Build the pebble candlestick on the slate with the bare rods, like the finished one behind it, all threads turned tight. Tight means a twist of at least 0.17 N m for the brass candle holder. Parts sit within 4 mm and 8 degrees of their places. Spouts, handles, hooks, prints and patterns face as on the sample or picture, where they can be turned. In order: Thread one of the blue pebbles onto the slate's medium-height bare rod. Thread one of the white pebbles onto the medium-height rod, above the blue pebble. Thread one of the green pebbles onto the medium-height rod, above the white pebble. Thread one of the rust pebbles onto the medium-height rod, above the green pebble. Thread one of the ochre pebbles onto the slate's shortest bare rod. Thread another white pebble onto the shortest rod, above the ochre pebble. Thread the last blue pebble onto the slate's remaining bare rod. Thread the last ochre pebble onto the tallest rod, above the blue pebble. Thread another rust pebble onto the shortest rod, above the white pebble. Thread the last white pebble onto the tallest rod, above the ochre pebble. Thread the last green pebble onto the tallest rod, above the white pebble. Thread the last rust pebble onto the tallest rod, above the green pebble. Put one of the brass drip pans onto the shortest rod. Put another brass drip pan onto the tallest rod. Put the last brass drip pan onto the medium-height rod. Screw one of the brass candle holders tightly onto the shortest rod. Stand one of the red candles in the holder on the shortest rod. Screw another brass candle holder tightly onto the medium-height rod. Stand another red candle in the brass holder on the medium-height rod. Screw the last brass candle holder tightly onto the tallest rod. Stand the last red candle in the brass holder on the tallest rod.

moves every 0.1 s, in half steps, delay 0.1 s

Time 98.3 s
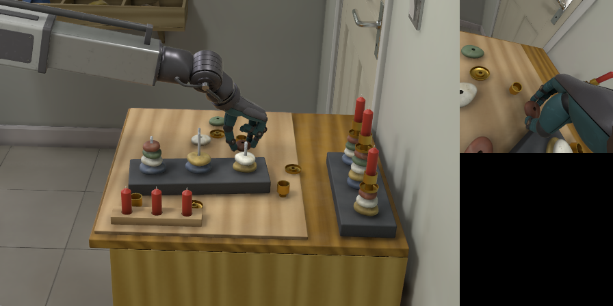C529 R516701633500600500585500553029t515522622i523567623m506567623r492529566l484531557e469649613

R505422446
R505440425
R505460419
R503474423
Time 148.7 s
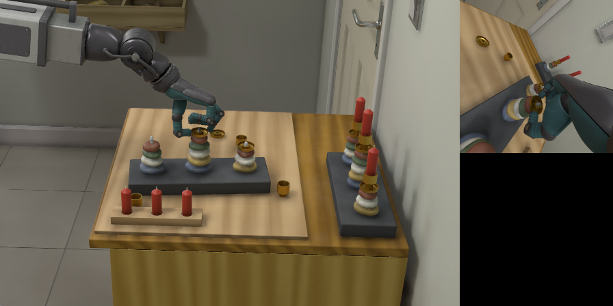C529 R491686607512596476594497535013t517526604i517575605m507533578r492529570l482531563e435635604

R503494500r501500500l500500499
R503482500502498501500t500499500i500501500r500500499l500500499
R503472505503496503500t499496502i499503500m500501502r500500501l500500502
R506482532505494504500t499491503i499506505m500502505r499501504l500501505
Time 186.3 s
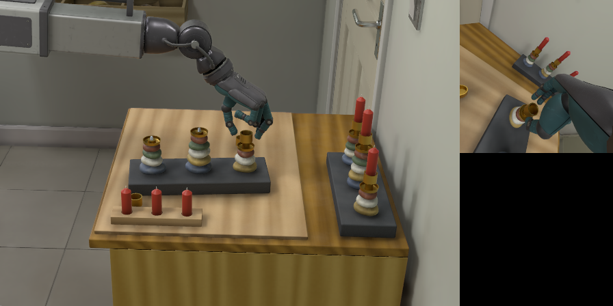C529 R516683611500600500600500491037t514521621i524574623m505573623r492529570l482531562e463632608

R501476498502464501500i500499500r500501503l500501502
R501476498502464501500r500501503l500501502
R501476498502466501500r500501503l500501502
R501474498500472500500r500501503l500500502
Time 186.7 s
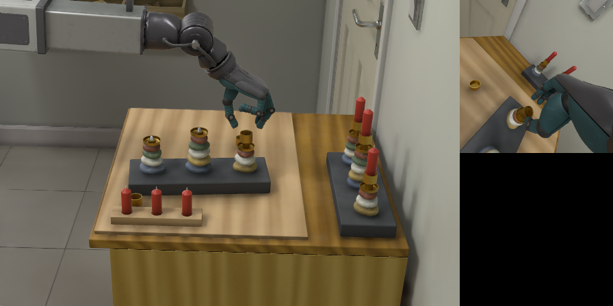C529 R516678611500600500598500520037t515521622i524573623m506573623r492531575l482532566e464627602

R500482500500484500500l500500504
R500494500
hold
hold
hold
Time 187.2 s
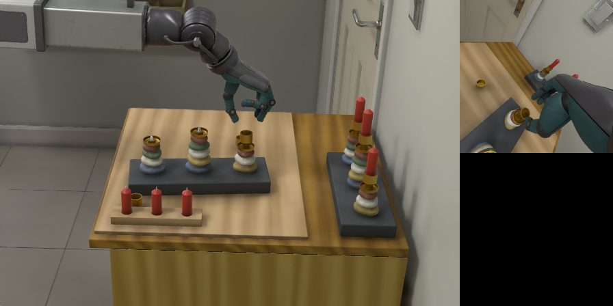C529 R516675611500600500596500529037t515521622i524573623m506573623r492532578l482532570e465624599

hold
R501502498
R501504498
hold
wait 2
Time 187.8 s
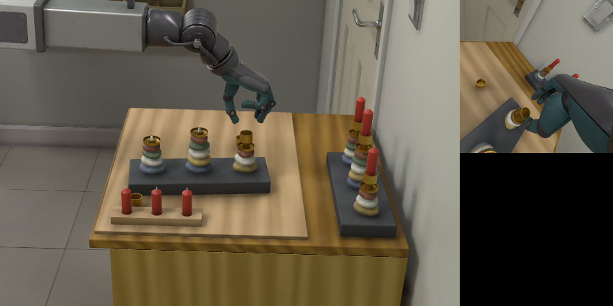C529 R516675611500600500596500529037t515521622i524573623m506573623r492532578l482532570e465625599

B495500500
B483500500
B469500500
B460500500
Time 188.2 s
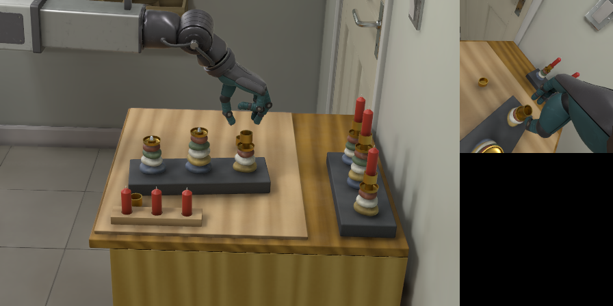C529 R513676610499600500596501529037t515521622i524573623m506573623r492532578l482532570e463625599

B463500500
B476500500
hold
hold
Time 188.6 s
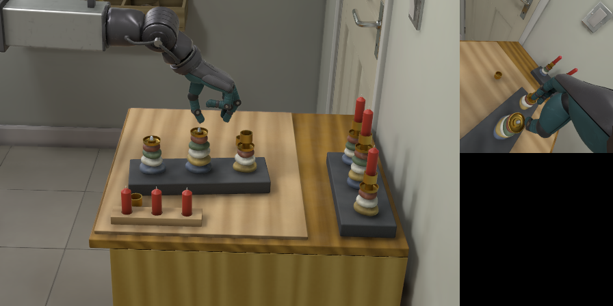C529 R498674608500600500596500529037t515521622i524573623m506573623r492532578l482532570e449625597

hold
hold
hold
hold
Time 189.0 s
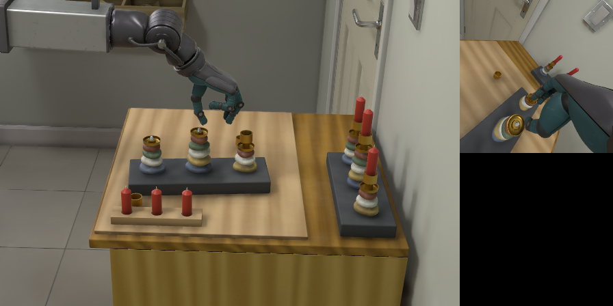C529 R500675609500600500596500529037t515521622i524573623m506573623r492532578l482532570e449625597

hold
hold
R490506484500496500500t500504500i500496500m501497500
R476512466500492500500t501508498i500494499m500496499r500499499
R462518446500486500500t500502500i500497500m500498500r500499500
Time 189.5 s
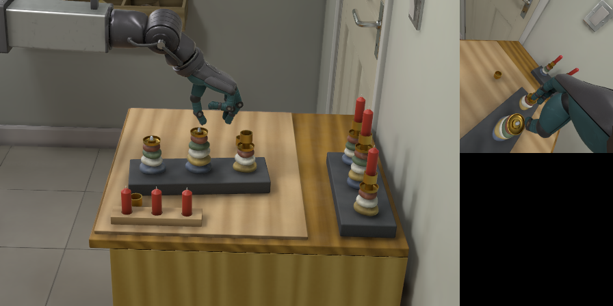C529 R499675609500600500596500529037t515521622i524573623m506573623r492532578l482532570e448625596

R452522434500480500500t500501500m500499500
R445526423502474501500i500501500
R441528416502470501500
R439530415500468500500
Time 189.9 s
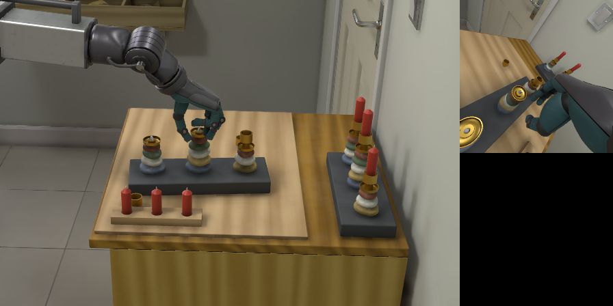C529 R489680595500600500590500543029t515525622i524569623m506570623r492531578l482532570e441629582

R442530417500470500500
R447530424500474503500
R451530431500478503500
R466528451499484502500
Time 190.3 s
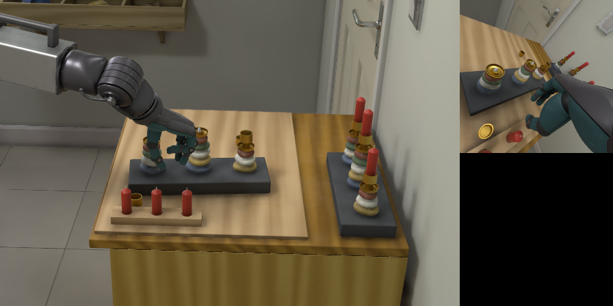C529 R479685579501600500581499559029t515526622i524569623m506570623r492531578l482532570e433634564

R481524470500490500500
R492516488
R497506495
hold
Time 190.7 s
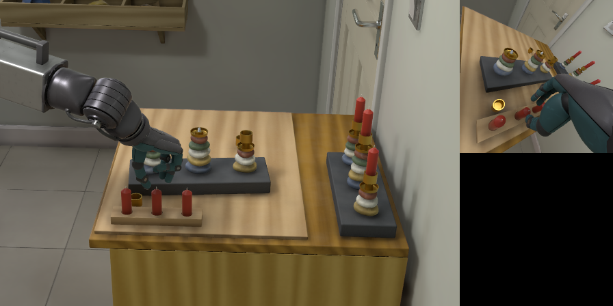C529 R472691570500600501574499567029t515526622i524569623m506570623r492531578l482532570e430638557

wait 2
R503500500
hold
R504500501
hold
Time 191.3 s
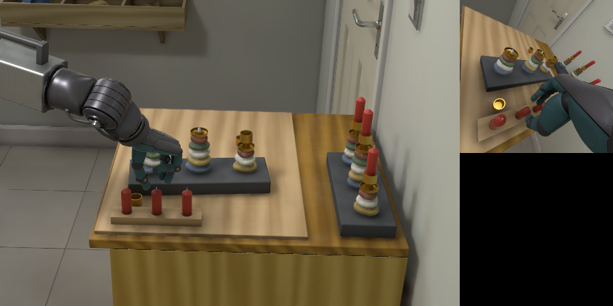C529 R472691570500600500574500567029t515526622i524569623m506570623r492531578l482532570e430638556

hold
hold
R500514500
R500528500499500502500
